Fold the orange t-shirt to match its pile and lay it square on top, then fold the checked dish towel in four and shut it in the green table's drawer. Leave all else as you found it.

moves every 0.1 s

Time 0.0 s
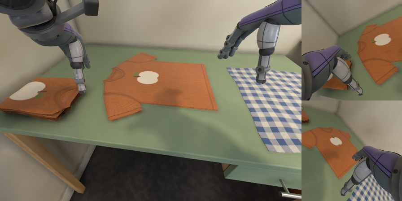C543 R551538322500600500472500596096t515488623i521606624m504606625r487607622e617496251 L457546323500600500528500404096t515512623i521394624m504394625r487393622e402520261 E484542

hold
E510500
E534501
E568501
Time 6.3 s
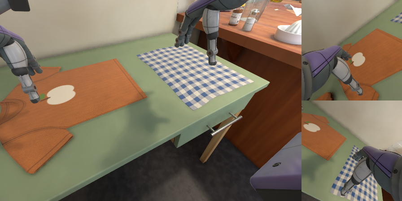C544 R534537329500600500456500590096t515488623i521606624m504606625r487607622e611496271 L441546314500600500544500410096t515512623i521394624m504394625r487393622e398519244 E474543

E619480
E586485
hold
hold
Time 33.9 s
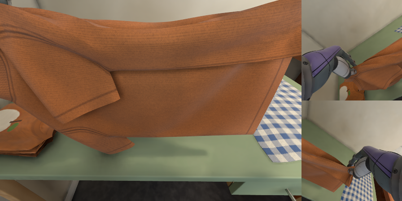C539 R544503294500599515500485599000t517545622i525558625m504559625r488553622e607502262 L454503294500599515501515401001t518460624i526444626m504445625r488449622e393504261 E500539

R500509522 L500508521
R500508526 L500508527
R500508528 L500508529
R500508528500500500500 L500508528500500500500e502505505
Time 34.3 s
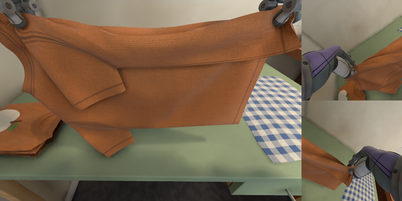C539 R544507305500599514500486599000t517545622i525558625m504559625r488553622e606505265 L454507305500599514501514401001t518460624i526444626m504445625r488449622e393507263 E500539

R501509526 L500509526
R501510523 L500511523
R500512521 L501513521
R500513520500500500500 L500513519500500500500
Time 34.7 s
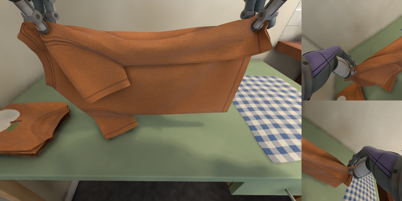C539 R544512315500599514500486599000t517545622i525558625m504559625r488553622e605509268 L454512315500599514501514401001t518460624i526444626m504445625r488449622e394510265 E500539

R500514519 L500514518499500500500
R500516518499500500500 L500515518
R500516518 L500516518499500500500
R501517518499500500500e500506502 L500517518499500500500
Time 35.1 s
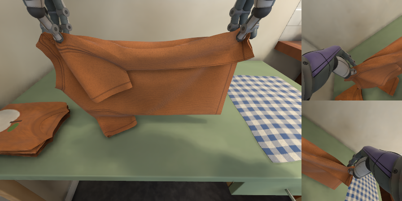C539 R544518322500599512500488599000t517545622i525558625m504559625r488553622e605513270 L454518322500599513500513401001t518460624i526444626m504445625r488449622e394513268 E500539

R500517517499500500500 L500517518
R501517517499500500500 L500517518499500500500
R500517517498500500500 L500517517499500500500
R500517518 L500518517498500500500
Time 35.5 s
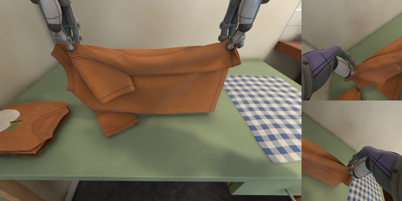C539 R544525330500599510500490599000t517545622i525558625m504559625r488553622e604515271 L454525330500599511500511401001t518460624i526444626m504445625r488449622e395517270 E500539

R500518518499500500500 L500517518
R500517518499500500500 L501516518499500500500
R500516517 L500516518499500500500t502468484
R500516518499500500500 L500517518498500500500e503504504
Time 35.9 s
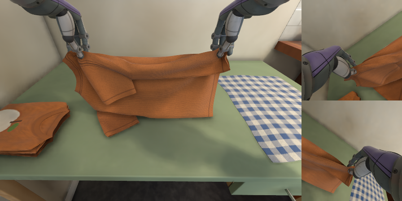C539 R544531336501600508500492600000t517544622i525558625m504559625r488553622e603519274 L454531336500600509500509400001t518460624i526444626m504445625r488449622e397520272 E500539

R500517518498500500500 L500517518498500500500
R500517518498500500500 L500517518498500500500r500502499
R500517517498500501500 L500517517498500500500
R500517518498500501500 L500516517498500500500
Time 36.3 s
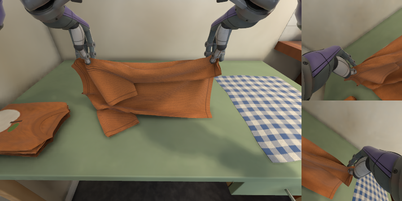C539 R544539344500600505500495600000t517544622i525558625m504559625r488553622e601522277 L454539344500600505501505400001t518460624i526444626m504445625r488449622e399523275 E500539

R501516517498500500500 L500516517
R500516517 L500517518498500500500
R500517518498500500500 L500517518
R500517518e493502506 L500517518498500500500
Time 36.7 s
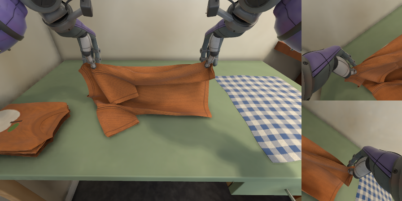C539 R544546351500600502500498600000t517544622i525558625m504558625r488553622e598525279 L454546351500600502500502400001t518460624i526444626m504445625r488449622e402526278 E500539

R500517518498500500500e493503506 L500517518
R501515517 L500516517499500500500
R500517517 L501516517
R500516518 L500515518
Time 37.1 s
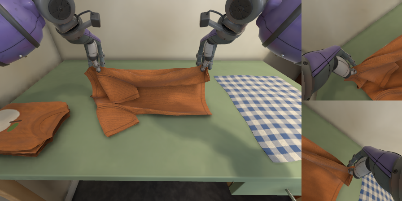C539 R544552358500600500500500600000t517544622i525557625m504558625r488553622e595527282 L454552358500600500500500400001t518460624i526444626m504445625r488449622e405528281 E500539

R500516518500500500500 L500517518
R500517518 L500517518
R500517518 L500516518e509503506
R500516518 L500516518500500500500
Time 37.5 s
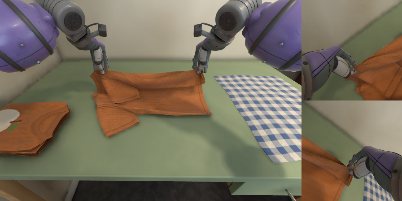C539 R544560366500600500500500600000t517544622i525557625m504558625r488553622e591530285 L454560366500600500500500400001t518460624i526444626m504445625r488449622e409531283 E500539

R501515518 L500516518
R500516518 L500517518
R500516518 L500516518
R500515518 L500515518
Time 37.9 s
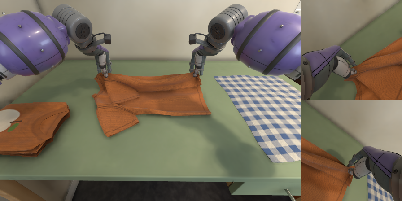C539 R544566374500600500500500600000t517544622i525557625m504558625r488553622e586532288 L453566374500600500500500400001t518460624i526444626m504445625r488449622e414533286 E500539

R501514519 L500515519
R500514519 L500514519
R500514519 L500513519
R500512518 L500512518
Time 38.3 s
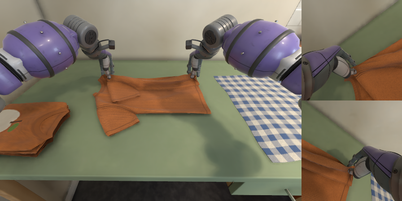C539 R544572380500600500500500600000t517544622i525557625m504558625r488553622e579535291 L453572380500600500500500400001t518460624i526444626m504445625r488449622e421535290 E500539

R500510517 L501510517
R500508514 L501508514
R500506510 L500506510
R500503505 L500503505
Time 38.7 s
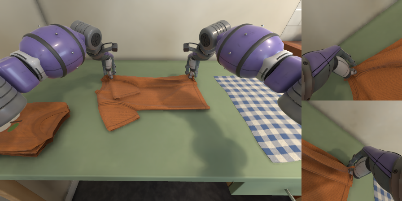C539 R544576387500600500500500600000t517544622i525557625m504558625r488553622e572535293 L454576387500600500500500400001t518460624i526444626m504445625r488449622e428536293 E500539

R500501502
hold
L500500500
hold
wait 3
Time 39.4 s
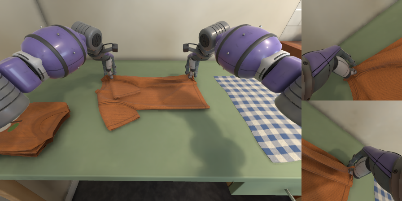C539 R544576388500600500500500600000t517544622i525557625m504558625r488553622e572535294 L454576388500600500500500400001t518460624i526444626m504445625r488449622e429536293 E500539

R500500502 L500500502
R500500504 L500500504
R499500507 L500500507
R500501508 L500501509
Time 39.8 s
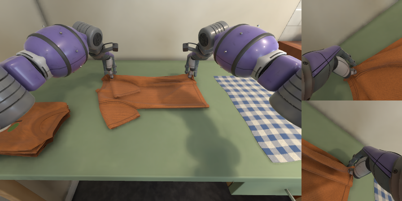C539 R544576390500600500500500600000t517544622i525557625m504558625r488553622e569535294 L453576390500600500500500400001t518460624i526444626m504445625r488449622e431535293 E500539

R500501509 L500501510
R500501509 L500501509
R499500507 L500500507
R499500505 L500500505
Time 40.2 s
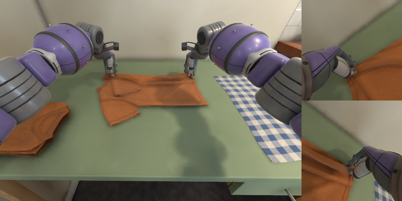C539 R544577393500600500500500600000t517544622i525557625m504558625r488553622e563534296 L454577393500600500500500400001t518460624i526444626m504445625r488449622e439534295 E500539

L500500503
hold
hold
hold
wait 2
